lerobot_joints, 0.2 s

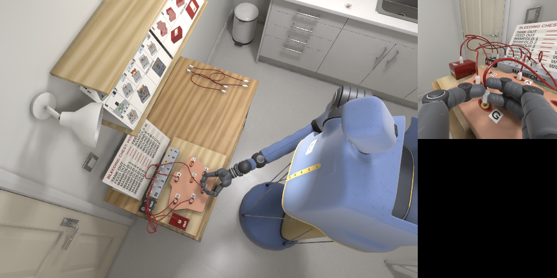R joints -8 22 -47 113 2 -15 102, 546 153 910, 68 70 -22, 71 -71 -5, 1, tips 0 -15 159, 15 5 162, -15 12 159. Torso joints 915. Base. Camera 389 439 2438, 14 -35 -93, -93 -37 0
{"j1.pos": -7.7, "j2.pos": 22.1, "j3.pos": -46.6, "j4.pos": 113.1, "j5.pos": 2.2, "j6.pos": -14.5, "j7.pos": 101.9, "grip.pos": 1, "thumb_x.pos": 0.0, "thumb_y.pos": -15.0, "thumb_z.pos": 158.9, "index_x.pos": 15.2, "index_y.pos": 5.5, "index_z.pos": 162.0, "middle_x.pos": -15.2, "middle_y.pos": 12.0, "middle_z.pos": 159.5, "t1.pos": 915.1, "forward.pos": 0.0, "left.pos": 0.0, "turn_left.pos": 0.0}

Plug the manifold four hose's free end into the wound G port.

{"j1.pos": -7.5, "j2.pos": 21.9, "j3.pos": -46.6, "j4.pos": 112.4, "j5.pos": 2.2, "j6.pos": -14.2, "j7.pos": 101.9, "grip.pos": 0, "thumb_x.pos": 0.0, "thumb_y.pos": -2.2, "thumb_z.pos": 151.0, "index_x.pos": 15.2, "index_y.pos": -5.3, "index_z.pos": 154.4, "middle_x.pos": -15.2, "middle_y.pos": 1.4, "middle_z.pos": 154.2, "t1.pos": 915.1, "forward.pos": 0.0, "left.pos": 0.1, "turn_left.pos": 0.0}
